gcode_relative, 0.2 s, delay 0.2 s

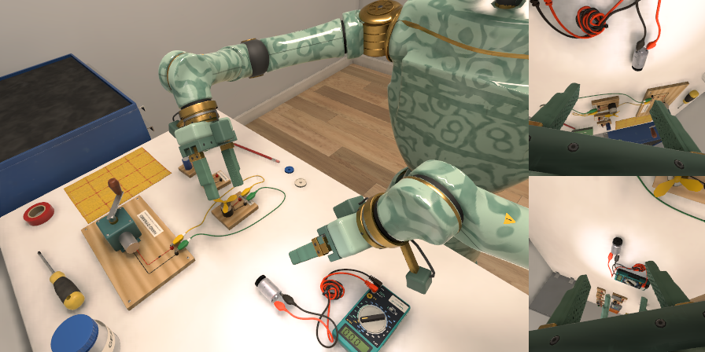R 649 -204 168, 19 59 -79, -84 -31 -44, 71. L 609 -10 130, 20 -55 -81, 93 -16 34, 91. Camera 841 163 572, -44 -57 -69, -74 67 -8

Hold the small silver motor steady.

T1 G91 G1 X2.3 Y2.2 Z-2.4 A0.7 B-3.6 C5.8 S68.0
T2 G91 G1 X5.6 Y-1.5 Z-2.1 A-1.1 B4.9 C6.7 S88.0
